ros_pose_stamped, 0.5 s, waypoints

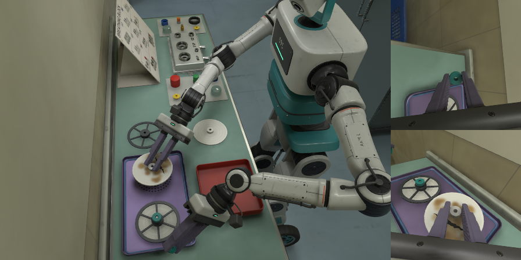R 598 261 955, 57 62 -55, 74 -68 0, 26. L 536 550 980, 70 36 -62, 62 13 78, 27. Camera 497 879 1813, -5 -66 -75, -100 8 0
right_pose: {position: {x: 0.5975, y: 0.2610, z: 0.9554}, orientation: {x: -0.805, y: -0.354, z: -0.437, w: 0.191}}
right_gripper: {position: 0.0260}
left_pose: {position: {x: 0.5362, y: 0.5500, z: 0.9796}, orientation: {x: 0.530, y: 0.727, z: 0.391, w: 0.195}}
left_gripper: {position: 0.0271}

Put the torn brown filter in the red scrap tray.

right_pose: {position: {x: 0.4117, y: 0.3156, z: 0.9588}, orientation: {x: -0.751, y: -0.457, z: -0.407, w: 0.248}}
right_gripper: {position: 0.0202}
left_pose: {position: {x: 0.5362, y: 0.5499, z: 0.9797}, orientation: {x: 0.530, y: 0.727, z: 0.391, w: 0.195}}
left_gripper: {position: 0.0181}
